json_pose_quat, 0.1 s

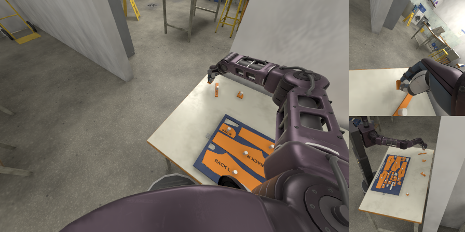R 645 -299 845, 0 0 -100, 100 -2 0, 5, tips 13 29 105, 20 45 106, 6 48 105, -8 34 51, -17 33 47. Base. Camera 121 -12 1341, 53 -7 -85, -14 -99 0
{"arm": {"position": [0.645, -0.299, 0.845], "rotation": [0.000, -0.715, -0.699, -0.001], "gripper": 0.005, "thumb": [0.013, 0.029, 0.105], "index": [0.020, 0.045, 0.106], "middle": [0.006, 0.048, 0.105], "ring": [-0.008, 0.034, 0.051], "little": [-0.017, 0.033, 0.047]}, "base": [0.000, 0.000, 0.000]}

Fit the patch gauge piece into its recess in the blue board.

{"arm": {"position": [0.599, -0.314, 0.875], "rotation": [0.001, -0.748, -0.664, -0.001], "gripper": 0.000, "thumb": [0.013, 0.034, 0.103], "index": [0.019, 0.042, 0.105], "middle": [0.005, 0.045, 0.105], "ring": [-0.008, 0.034, 0.052], "little": [-0.018, 0.033, 0.047]}}
